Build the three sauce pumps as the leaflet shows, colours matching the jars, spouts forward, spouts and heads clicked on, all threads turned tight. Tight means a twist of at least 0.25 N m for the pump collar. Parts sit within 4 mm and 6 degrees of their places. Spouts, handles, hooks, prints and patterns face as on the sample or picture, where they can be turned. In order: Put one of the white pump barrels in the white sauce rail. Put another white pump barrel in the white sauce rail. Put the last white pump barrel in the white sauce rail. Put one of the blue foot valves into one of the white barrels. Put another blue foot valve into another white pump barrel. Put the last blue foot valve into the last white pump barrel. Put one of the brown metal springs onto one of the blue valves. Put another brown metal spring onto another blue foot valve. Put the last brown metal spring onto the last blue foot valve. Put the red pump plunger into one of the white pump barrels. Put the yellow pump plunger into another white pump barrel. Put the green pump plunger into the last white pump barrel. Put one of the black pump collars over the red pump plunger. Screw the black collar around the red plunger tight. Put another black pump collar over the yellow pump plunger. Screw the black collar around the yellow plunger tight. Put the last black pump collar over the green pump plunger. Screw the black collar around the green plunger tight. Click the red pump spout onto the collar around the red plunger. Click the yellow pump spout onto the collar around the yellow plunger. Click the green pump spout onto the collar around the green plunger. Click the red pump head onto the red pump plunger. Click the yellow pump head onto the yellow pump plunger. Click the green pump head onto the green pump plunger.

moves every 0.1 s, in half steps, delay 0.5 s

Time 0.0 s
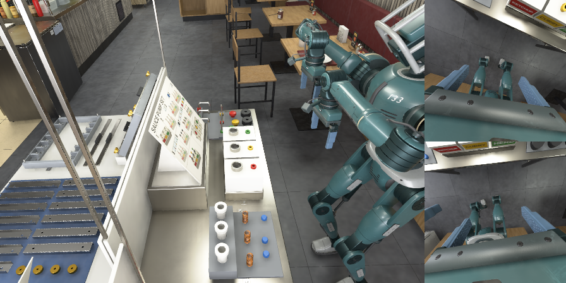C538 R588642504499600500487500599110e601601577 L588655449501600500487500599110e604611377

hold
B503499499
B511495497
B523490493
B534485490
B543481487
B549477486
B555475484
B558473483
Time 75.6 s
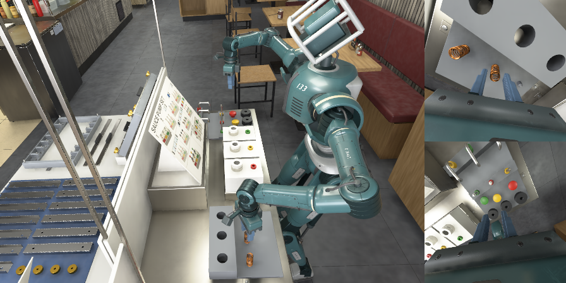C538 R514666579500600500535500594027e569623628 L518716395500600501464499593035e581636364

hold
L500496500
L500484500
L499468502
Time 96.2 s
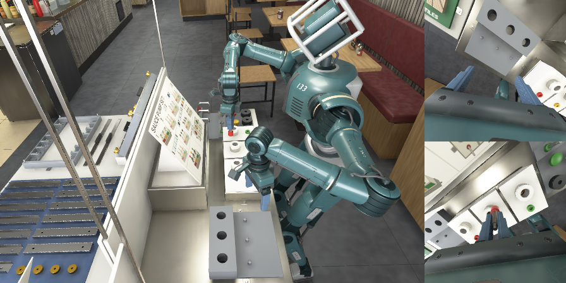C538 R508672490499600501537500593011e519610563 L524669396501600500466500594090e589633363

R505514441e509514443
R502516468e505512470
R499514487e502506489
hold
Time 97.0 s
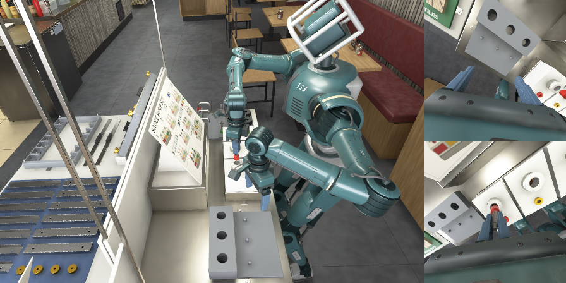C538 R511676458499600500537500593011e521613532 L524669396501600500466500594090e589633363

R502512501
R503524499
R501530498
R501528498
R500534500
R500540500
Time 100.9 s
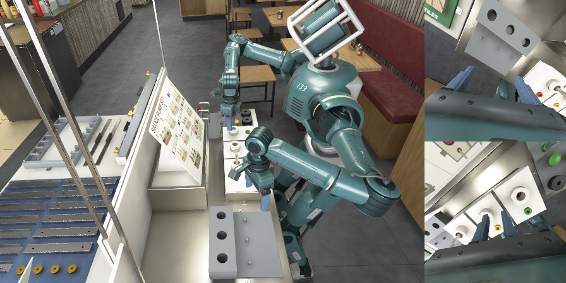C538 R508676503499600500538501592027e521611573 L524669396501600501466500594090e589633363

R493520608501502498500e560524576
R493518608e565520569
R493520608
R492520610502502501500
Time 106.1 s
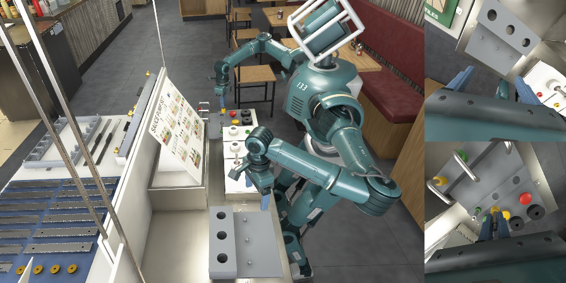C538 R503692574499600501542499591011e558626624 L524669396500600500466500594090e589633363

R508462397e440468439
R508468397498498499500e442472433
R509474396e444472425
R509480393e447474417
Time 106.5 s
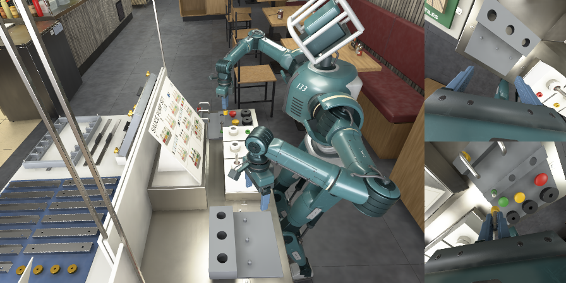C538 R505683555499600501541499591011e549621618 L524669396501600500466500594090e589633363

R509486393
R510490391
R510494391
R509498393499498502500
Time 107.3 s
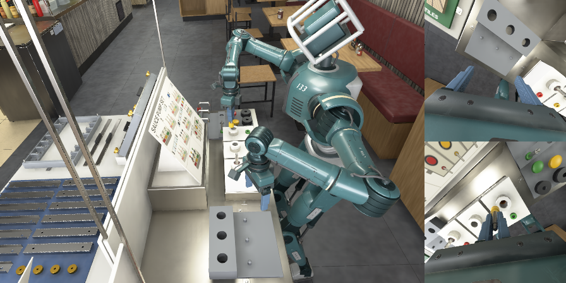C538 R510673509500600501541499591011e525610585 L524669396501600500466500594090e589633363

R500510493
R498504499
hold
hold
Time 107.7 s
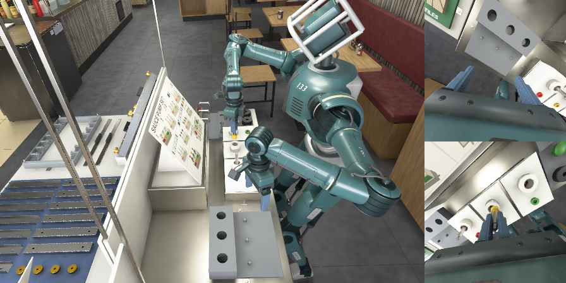C538 R512675489499600501540500592011e519609563 L524669396501600500466500594090e589633363

hold
R500510500
R501522498
R501528498
R501530498
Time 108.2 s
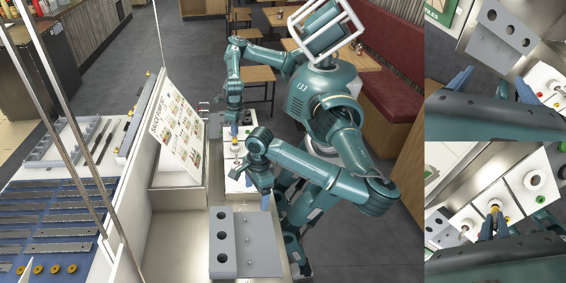C538 R512676488499600500540500592011e519610562 L524669396501600500466500594090e589633363

R500534500
R499540502
R499536502
R500528500
hold
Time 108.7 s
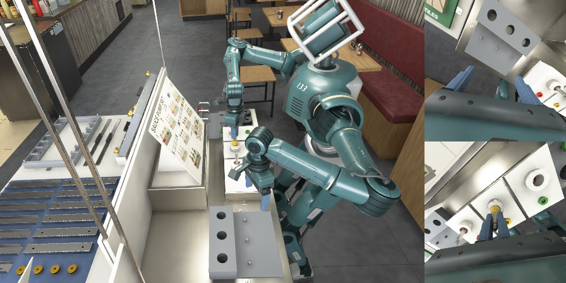C538 R512680488499600500540500592011e518612562 L524669396501600501466500594090e589633363

R499512502
hold
hold
R499506502
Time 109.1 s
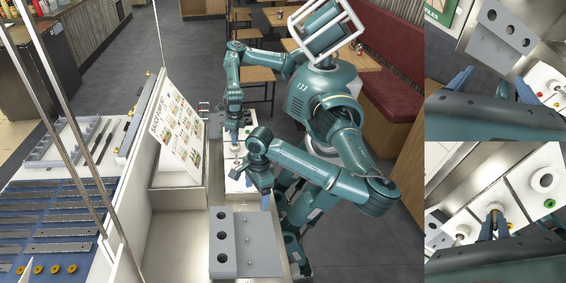C538 R512687488499600500540500592011e517616561 L524669396500600501466500594090e589633363

R499502502501500498516
R499500502
R500500500500500500500
hold
R500496500
R500482500
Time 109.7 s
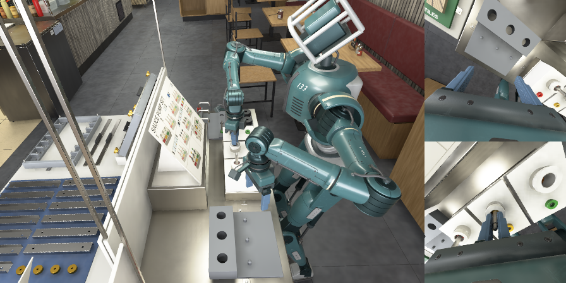C538 R512687488499600500540500592011e517616561 L524669396500600500466500594090e589633363

R500464500e506478502
R500438500e511464505
R498418503e515456510
R498424518
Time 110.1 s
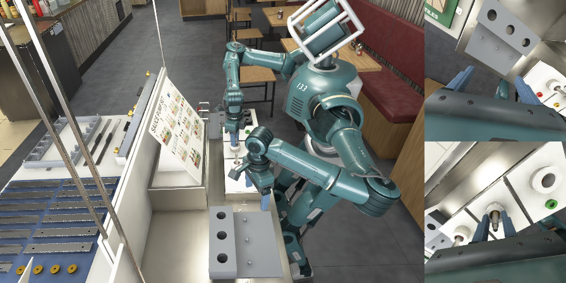C538 R512688488499600500540500592027e517616561 L524669396501600501466500594090e589633363

R496446536500498500500
R491484561
R486516582500496500500
R485534595
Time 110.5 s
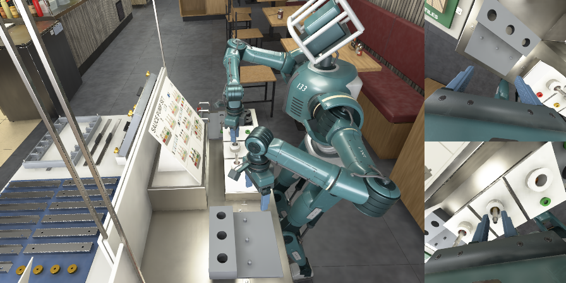C538 R512680488499600500540500592027e519612562 L524669396501600501466500594090e589633363

R484538600501496498500
R484538600501496498500e531520583
R484538600500496500500
R485538598502496501500
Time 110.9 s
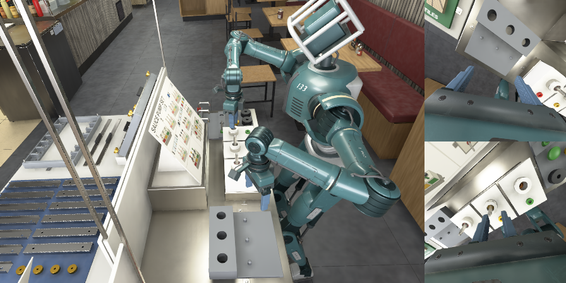C538 R510669498499600500539501592027e522608574 L524669396500600501466500594090e589633363

R485540598
R485540598500496500500
R484540600500496500500
R485544598e550524555
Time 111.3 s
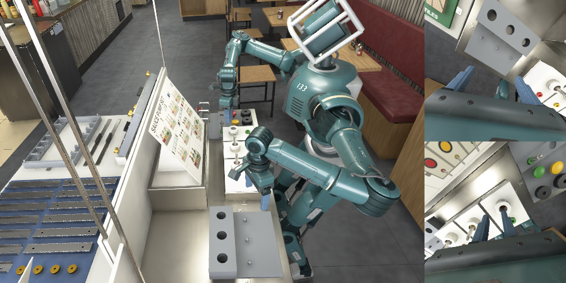C538 R507676517500600500536500593027e526612589 L524669396501600501466500594090e589633363

R484546593500496500500e548520546
R487550573
R493554551502498501500
R495544526
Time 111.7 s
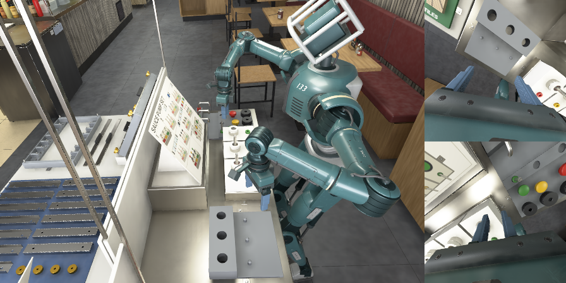C538 R503684538499600500534500594027e535619605 L524669396501600501466500594090e589633363

R498528511
R499514502
hold
hold
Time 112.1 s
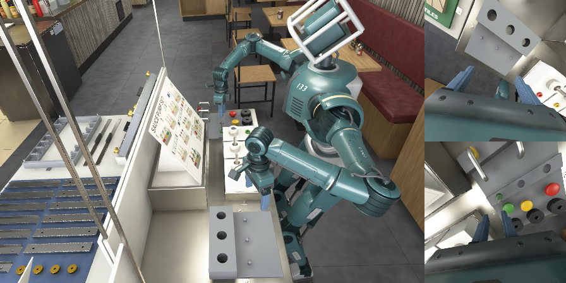C538 R500695558500600500531500595027e545625616 L524669396501600501466500594090e589633363

hold
hold
hold
R500516500
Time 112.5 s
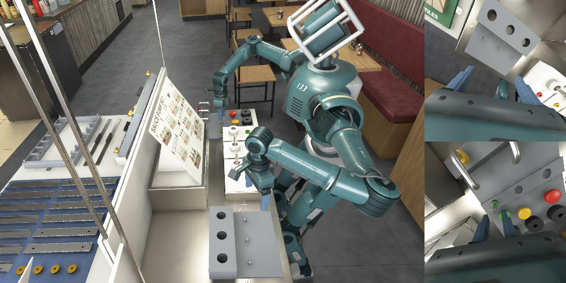C538 R499702562499600501531500595027e546628617 L524669396501600501466500594090e589633363

R501534498500498500500
R501546498
R500550500
R500546500
R500536500
R500524500
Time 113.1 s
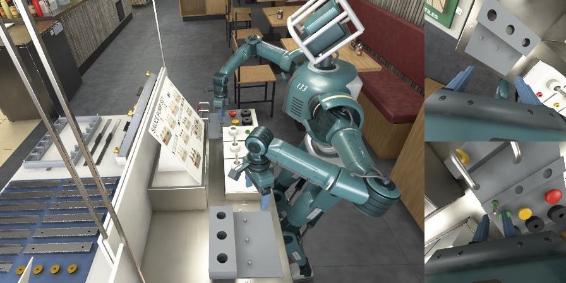C538 R499703562499600501531500595027e546628617 L524669396500600501466500594090e589633363

R500514500
hold
hold
R500500500500500500473
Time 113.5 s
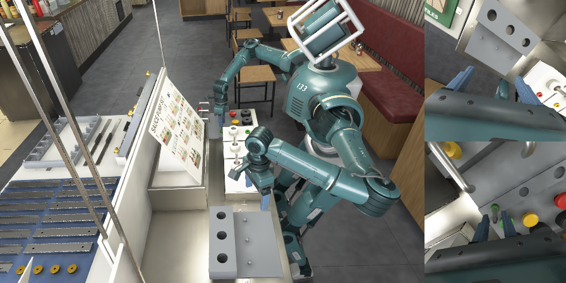C538 R499713561499600501530499595027e544632616 L524669396501600500466500594090e589633363

hold
hold
hold
R500498500
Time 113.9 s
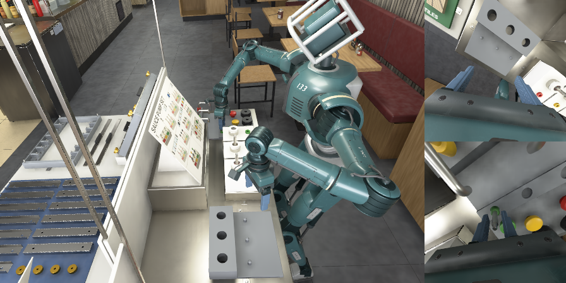C538 R499717562499600501530499595027e543634615 L524669396501600500466500594090e589633363

R500482500e500486500 Le500500500
R499462497
R501438491
R505420484
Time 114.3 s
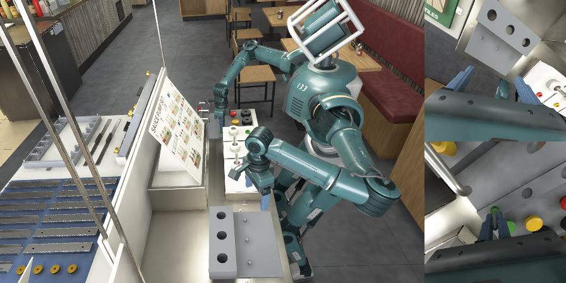C538 R499717562499600501530499595011e543634615 L524669396501600501466500594090e589633363

R510414466
R516416446e483462482
R518420433e472458470
R520420427e470460466
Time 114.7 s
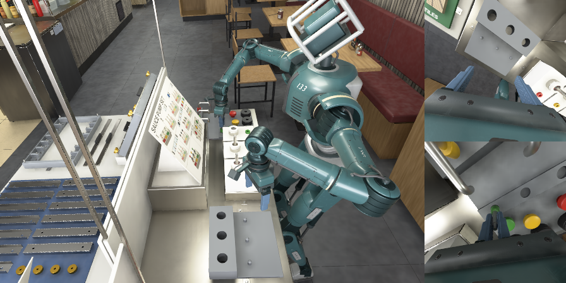C538 R499711561499600501530499595011e544630616 L524669396501600500466500594090e589633363

R521422425e469458460
R522422423
R522422423
R521422425
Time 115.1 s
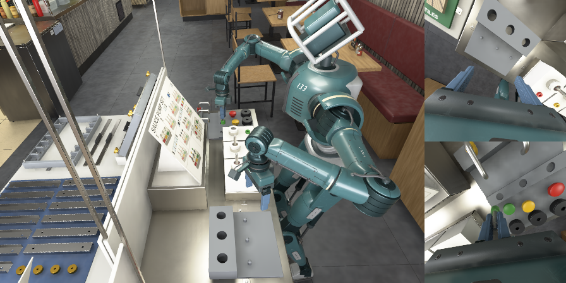C538 R502695554499600501530500595011e543625614 L524669396501600500466500594090e589633363

R519430431
R515448441
R511480454
R508516469e488494475
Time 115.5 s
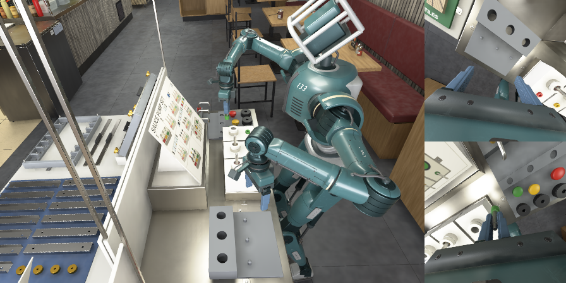C538 R506678538499600501530500595011e537615606 L524669396501600500466500594090e589633363

R505548484
R501566496
R500558500
R500536500
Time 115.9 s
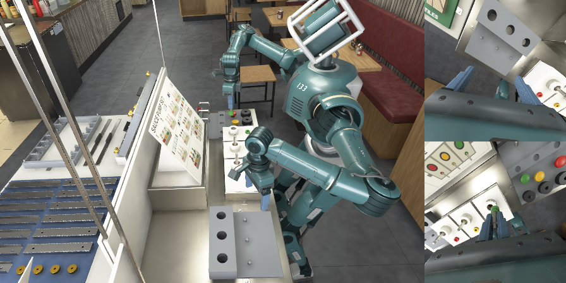C538 R511663523499600501530500595011e531607595 L524669396501600500466500594090e589633363

R500514500
R500504500
hold
hold
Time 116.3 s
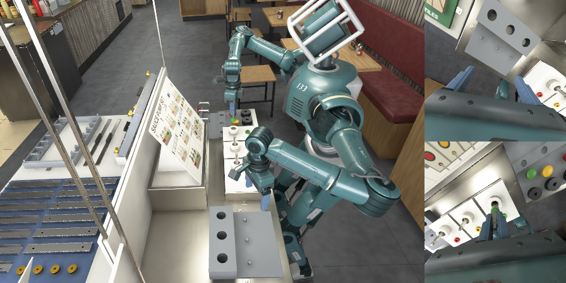C538 R512673518499600501530500595011e528610591 L524669396501600501466500594090e589633363

R500500500
hold
hold
R500510500
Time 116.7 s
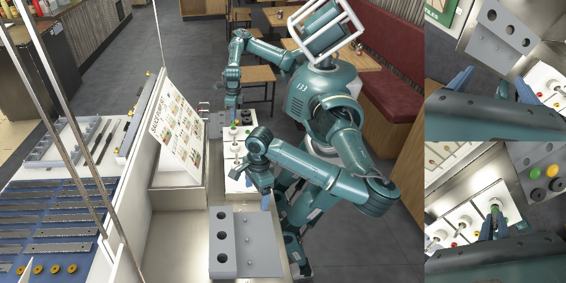C538 R512676518499600500530500595011e528611591 L524669396501600501466500594090e589633363

R501522498
R503528499
R500530500
R500534500
R500538500
R500534500
R500528500
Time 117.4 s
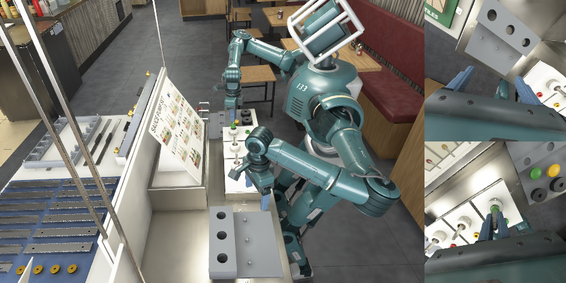C538 R512679518499600500530500595011e527613591 L524669396501600500466500594090e589633363

hold
R501512503
hold
hold
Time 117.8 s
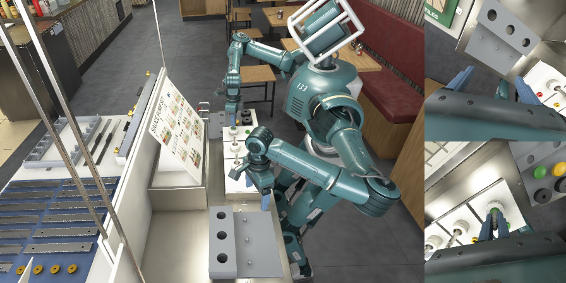C538 R512686518499600500530500595011e526617590 L524669396500600500466500594090e589633363

R499506502e500498500
R499502502499500497516e501494498
R500500500
hold
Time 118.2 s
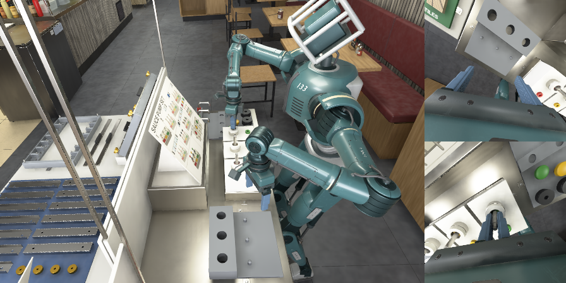C538 R512687518499600500530500595011e525617590 L524669396500600501466500594090e589633363

hold
R500496500
R499486502
R499470502
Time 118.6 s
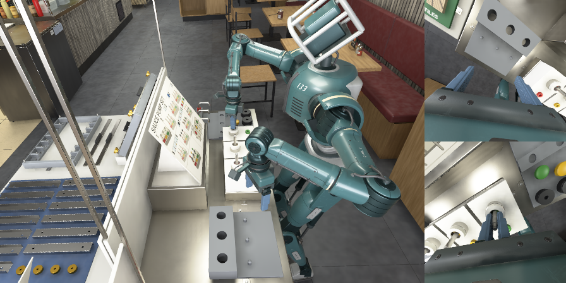C538 R512687518500600500530500595017e526616590 L524669396501600501466500594090e589633363

R500444500
R502426504502500501540
R509432516502502501540
R518454534500504500540
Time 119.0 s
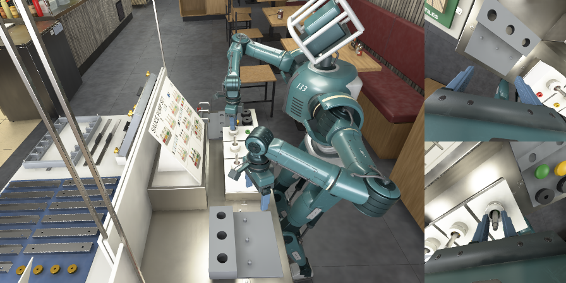C538 R512687518500600500530500595027e526616590 L524669396501600501466500594090e589633363

R532484560500508500535
R542510578500510500500e554508574
R545534580500512500500e558520575
R543550576500514500500e559532570
